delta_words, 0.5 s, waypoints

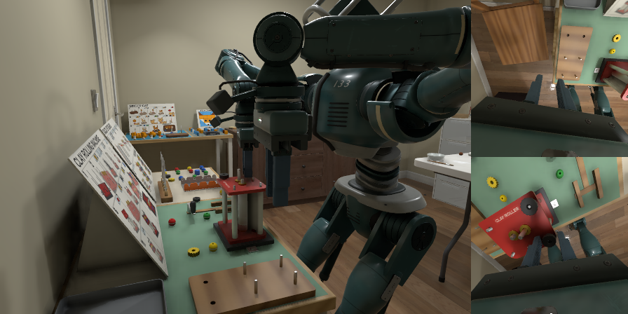R 30 211 776, 0 100 0, -6 0 100, 33. L 58 146 412, 0 100 0, -14 0 99, 29. Base. Camera 372, 0 22 98, 100 1 0

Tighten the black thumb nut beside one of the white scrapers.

R down 1 ccw 69 L right 0 B500500500
